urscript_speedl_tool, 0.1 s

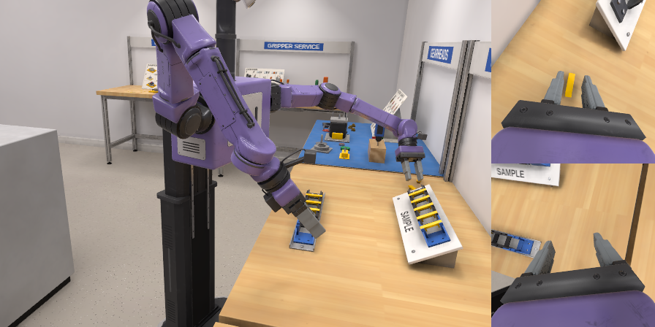R 154 376 780, 64 77 9, 13 0 -99, 75. L 654 481 1401, 3 76 -65, -100 0 -6, 36. Base. Camera 537, 1 30 95, 100 -2 0

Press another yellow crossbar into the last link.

speedl(in_tool([0.000, 0.000, 0.000, 0.00, 0.00, 0.00]), a=5) # right
rq_move(52) # right
speedl(in_tool([-0.069, -0.012, 0.088, -0.06, 0.01, 0.07]), a=5) # left
rq_move(158) # left
set_base([0.000, 0.000, 0.00])
